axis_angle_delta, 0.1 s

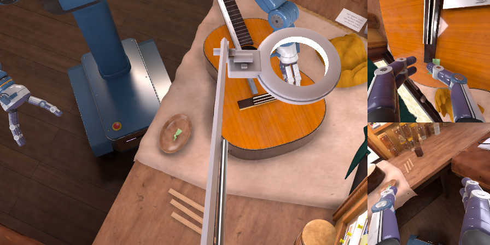R 566 -262 198, 81 31 -49, 21 -95 -24, 126, tips 0 -75 146, 12 74 147, -12 74 147. L 694 530 137, 47 -4 -88, -88 8 -47, 19, tips 0 4 143, 12 -33 147, -12 -33 147. Camera 1309 52 1468, -42 8 -91, 35 93 -8

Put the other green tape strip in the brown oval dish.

right position: 0.0 0.0 0.0
left position: 0.0 0.0 -0.1; rotation: -0.82 0.48 0.31 0.1; gripper: 1.8; thumb: 0.0 -0.2 -0.1; index: 0.0 0.0 0.0; middle: 0.0 0.0 0.0
